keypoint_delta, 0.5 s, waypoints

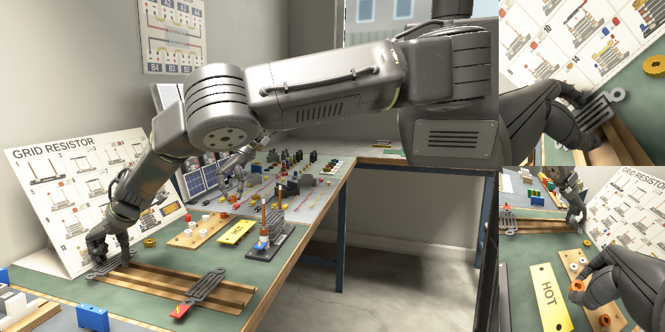R -53 281 899, 10 95 -31, -95 0 -30, 8, tips 12 23 104, 13 49 106, 5 37 55, -8 34 50, -18 33 45. L -302 357 703, 0 100 0, 92 0 -39, 53, tips 13 -6 105, 20 -71 105, 5 -72 105, -8 -34 55, -18 -32 50. Base. Camera 378, 0 22 98, 100 2 0

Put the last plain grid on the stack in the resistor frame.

R631439491455498481469498504t502515496i502486495m500501498r500501498l500501498 L500500500504500498495500502t500500500i500500500m500500500r500500500l500500500 B500500500
